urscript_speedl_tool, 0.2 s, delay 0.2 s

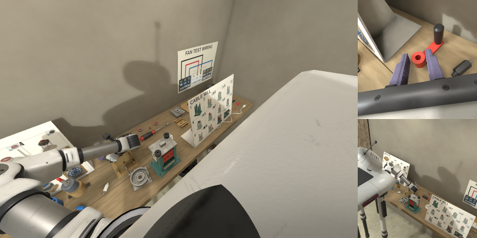R -410 585 328, -85 52 0, 0 0 100, 30. Base. Camera 607, 0 69 72, 100 0 0

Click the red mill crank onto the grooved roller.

speedl(in_tool([0.036, 0.000, -0.021, 0.00, 0.00, 0.00]), a=5)
rq_move(219)
set_base([0.000, 0.000, 0.00])
